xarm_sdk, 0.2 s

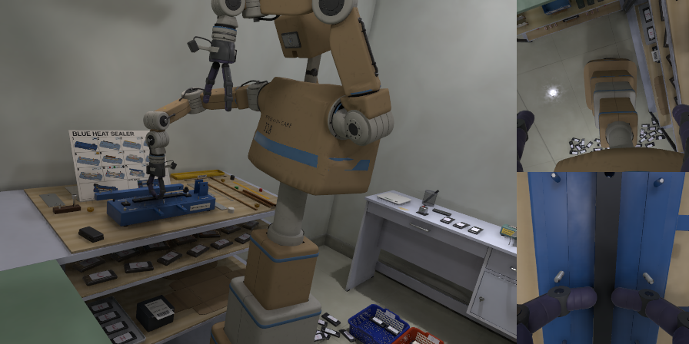R 348 -420 81, -4 2 -100, -25 97 3, 12, tips 0 -13 130, 0 15 132. L 342 59 524, 0 0 -100, 0 -100 0, 126, tips 0 75 146, 0 -74 147. Base. Camera 706 921 600, -50 -83 -25, -87 48 15
right.set_servo_cartesian([348.4, -420.3, 81.2, 178.2, -2.0, -165.4])
right.set_gripper_position(79)
right.move_thumb(0.0, -13.3, 129.7)
right.move_index(0.0, 15.0, 131.7)
left.set_servo_cartesian([341.7, 58.9, 523.5, -179.9, 0.2, 0.0])
left.set_gripper_position(850)
left.move_thumb(0.0, 74.6, 146.0)
left.move_index(0.0, -74.0, 146.5)
base.move(0.0, 0.0, 0.0)

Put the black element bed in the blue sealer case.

right.set_servo_cartesian([348.7, -420.1, 88.2, 178.2, -2.0, -165.4])
right.set_gripper_position(0)
right.move_thumb(0.0, 2.3, 118.8)
right.move_index(0.0, -9.1, 115.9)
left.set_servo_cartesian([342.2, 58.8, 523.7, -179.9, 0.1, 0.0])
base.move(0.2, 0.1, 0.0)
